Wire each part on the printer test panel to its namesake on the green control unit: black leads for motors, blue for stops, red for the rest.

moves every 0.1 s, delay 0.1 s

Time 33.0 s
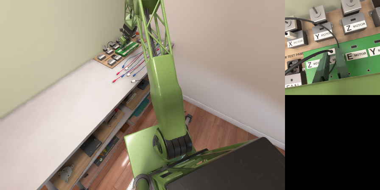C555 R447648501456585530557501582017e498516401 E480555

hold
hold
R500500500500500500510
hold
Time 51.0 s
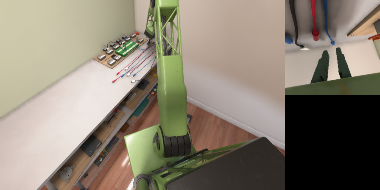C555 R527648548515558580402500519021e524529416 E480555

R503509519500501500500
R503507518
R503507518
R503507517501501500500
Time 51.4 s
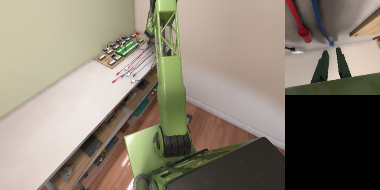C555 R528651556516558580402500520021e524535421 E480555

R502509513
R501512509
R501509504500500500500
R500507501
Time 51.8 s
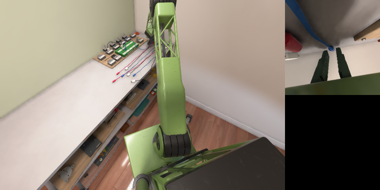C555 R529655562517557580402500521021e524541425 E480555

R500503500
hold
hold
R500501500500500500490
R500501500500500500490
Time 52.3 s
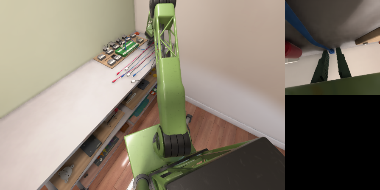C555 R529656562517557580402500521021e524543425 E480555

R500501500500500500490
R500500500500500500488
hold
hold
